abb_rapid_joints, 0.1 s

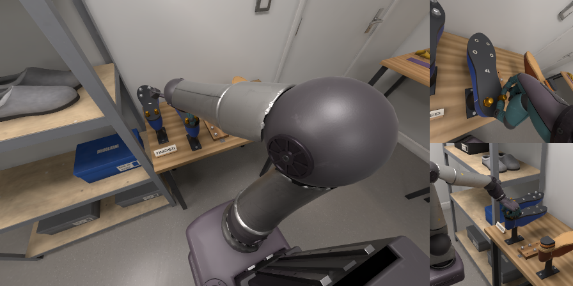R joints 96 1 108 114 -40 51 76, 467 2 166, -1 0 -100, 75 -66 -1, 5, tips 19 33 105, 19 61 108, 7 44 63, -10 41 57, -22 41 52. Torso joints 508. Base. Camera 10 123 626, 56 -25 -79, -40 -91 0
MoveAbsJ [95.6,1.2,108.2,113.7,-40.3,50.6,75.6], vmax, fine, tool0;
g_MoveTo 4.5;
Set_thumb [18.6,33.2,105.3];
Set_index [18.5,61.1,107.9];
Set_middle [6.6,44.4,63.3];
Set_ring [-9.8,41.4,57.0];
Set_little [-21.7,41.2,51.5];
Set_torso [508.0];
Set_base [0.0,0.0,0.0];

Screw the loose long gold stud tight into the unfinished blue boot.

MoveAbsJ [101.7,-15.3,108.7,107.2,-24.6,59.6,86.0], vmax, fine, tool0;
g_MoveTo 0.0;
Set_thumb [18.1,35.2,104.8];
Set_index [19.0,57.1,105.9];
Set_middle [6.6,44.8,63.1];
Set_ring [-9.8,41.8,56.4];
Set_little [-21.4,41.2,51.3];
Set_base [0.0,-0.1,0.0];
